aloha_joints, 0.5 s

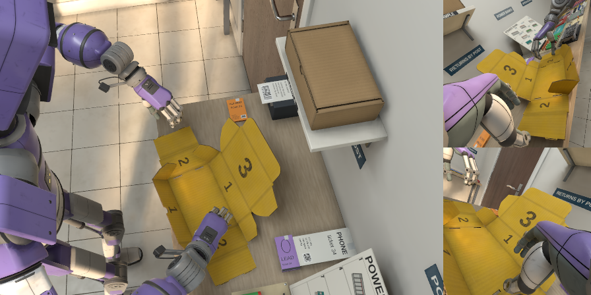R joints 37 60 -52 110 81 -24 -20, 415 -129 62, 11 35 -93, 65 68 34, 50, tips 15 14 124, 21 79 125, 4 79 126, -13 79 121. L joints -10 61 2 134 63 -42 -11, 335 197 115, 18 -17 -97, -70 67 -25, 50, tips 15 -15 124, 21 -80 125, 4 -80 125, -12 -80 121. Torso joints 511. Base. Camera 392 -522 1214, 7 47 -88, 98 -18 -2
[-0.176, 1.060, 0.034, 2.344, 1.099, -0.725, -0.196, 0.52, 0.015, -0.015, 0.124, 0.021, -0.080, 0.125, 0.004, -0.080, 0.125, -0.012, -0.080, 0.121, 0.653, 1.042, -0.905, 1.917, 1.414, -0.417, -0.352, 0.52, 0.015, 0.014, 0.124, 0.021, 0.079, 0.125, 0.004, 0.079, 0.126, -0.013, 0.079, 0.121, 0.511, 0.000, 0.000, 0.000]

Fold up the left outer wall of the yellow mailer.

[-0.172, 1.060, 0.033, 2.345, 1.098, -0.729, -0.191, 0.53, 0.015, -0.014, 0.124, 0.021, -0.079, 0.125, 0.004, -0.080, 0.125, -0.012, -0.079, 0.121, 0.489, 0.915, -0.737, 2.258, 0.572, -0.957, 0.537, 0.52, 0.015, 0.014, 0.124, 0.021, 0.079, 0.125, 0.004, 0.079, 0.126, -0.013, 0.079, 0.121, 0.511, 0.000, 0.000, 0.000]
